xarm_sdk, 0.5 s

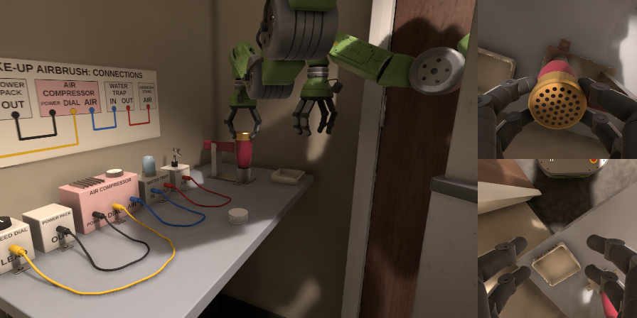R 395 -100 994, 0 0 -100, 0 100 0, 62, tips 18 -39 147, 18 39 147, -18 39 147, -18 -39 147. L 591 34 964, 0 -1 -100, 61 79 -1, 39, tips 19 28 146, 18 -28 146, -18 -28 146, -18 28 146. Base. Camera -240 494 1107, 86 -46 -23, -47 -88 0
right.set_servo_cartesian([395.4, -100.2, 993.9, 179.9, -0.1, 180.0])
right.set_gripper_position(417)
right.move_thumb(18.4, -38.9, 146.7)
right.move_index(18.4, 38.9, 146.8)
right.move_middle(-18.4, 38.9, 146.8)
right.move_ring(-18.4, -38.9, 146.8)
left.set_servo_cartesian([591.1, 34.1, 963.6, -179.6, 0.0, 142.5])
left.set_gripper_position(265)
left.move_thumb(19.3, 27.6, 145.6)
left.move_index(18.4, -27.8, 145.5)
left.move_middle(-18.4, -27.9, 145.6)
left.move_ring(-18.4, 28.3, 145.8)
base.move(0.0, 0.0, 0.0)

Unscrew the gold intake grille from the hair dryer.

right.set_servo_cartesian([395.5, -99.9, 993.9, 180.0, -0.1, 180.0])
right.move_index(18.4, 39.2, 147.0)
right.move_middle(-18.4, 39.2, 147.0)
right.move_ring(-18.4, -39.2, 147.0)
left.set_servo_cartesian([590.5, 35.7, 965.0, -180.0, 0.0, 212.5])
left.set_gripper_position(166)
left.move_thumb(18.5, 0.2, 134.3)
left.move_index(18.4, 12.1, 127.0)
left.move_middle(-18.4, 12.0, 127.0)
left.move_ring(-18.4, -12.3, 127.1)
base.move(-0.1, -0.1, 0.0)
